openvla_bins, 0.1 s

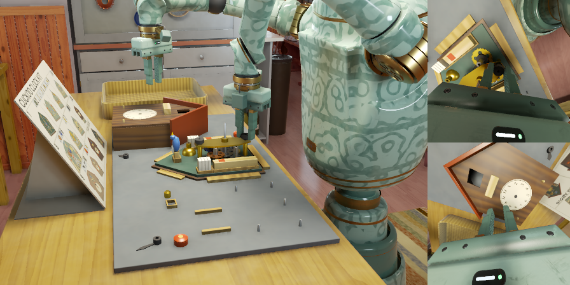R -172 -182 1292, 0 93 36, -69 27 -68, 21. L 81 -23 1137, 0 93 38, 82 21 -53, 23. Base. Camera 475, -1 -93 -36

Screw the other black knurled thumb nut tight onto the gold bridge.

128 128 128 128 128 128 50 128 128 128 128 128 128 41 128 128 128
